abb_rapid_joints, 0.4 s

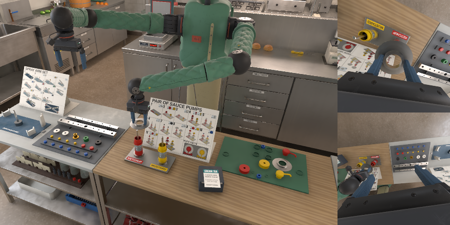R joints 107 56 -92 79 97 -103 24, 862 -518 582, 0 0 -100, 0 -100 0, 110. L joints 90 2 -103 78 92 -77 76, 775 -246 252, 0 0 -100, 0 -100 0, 55. Torso joints 778. Base. Camera 1820 171 1044, -81 -20 -55, -24 97 0
T_ROB_R: MoveAbsJ [106.8,56.2,-92.2,79.2,96.6,-103.1,23.6], vmax, fine, tool0;
T_ROB_R: g_MoveTo 110.0;
T_ROB_L: MoveAbsJ [89.9,1.8,-103.0,78.4,92.0,-77.0,76.2], vmax, fine, tool0;
T_ROB_L: g_MoveTo 55.2;
Set_torso [777.8];
Set_base [0.0,0.0,0.0];

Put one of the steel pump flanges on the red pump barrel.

T_ROB_R: MoveAbsJ [106.8,56.2,-92.2,79.4,96.6,-102.9,23.7], vmax, fine, tool0;
T_ROB_L: MoveAbsJ [84.8,-1.1,-105.7,73.4,88.5,-73.0,75.4], vmax, fine, tool0;
T_ROB_L: g_MoveTo 45.2;
Set_torso [781.4];
Set_base [0.1,-0.1,0.0];
